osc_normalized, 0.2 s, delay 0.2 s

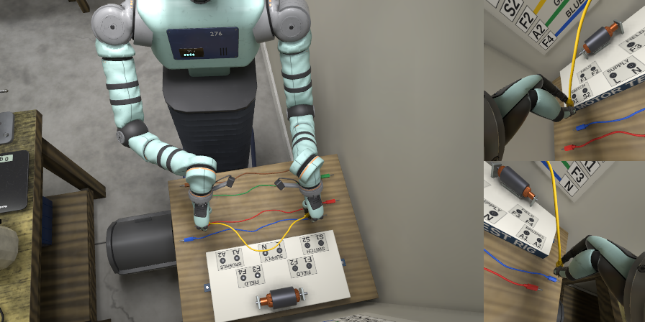R 524 -24 1006, 1 0 -100, 98 -19 1, 1, tips 12 31 105, 13 51 106, 5 38 54. L 518 284 1007, 0 0 -100, -91 -42 0, 2, tips 13 -29 104, 14 -49 106, 5 -38 54. Base. Camera 715 54 2032, -35 4 -94, 6 100 2

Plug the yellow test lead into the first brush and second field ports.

[0.149, 0.127, 0.010, 0.214, -0.050, -0.014, 1.00, 0.003, 0.015, -0.005, 0.003, -0.018, -0.009, 0.000, 0.000, -0.007, 0.222, -0.051, 0.008, -0.200, -0.096, 0.011, 1.00, 0.002, -0.016, -0.009, 0.002, 0.016, -0.009, 0.000, 0.000, -0.007, 0.000, 0.000, 0.000]
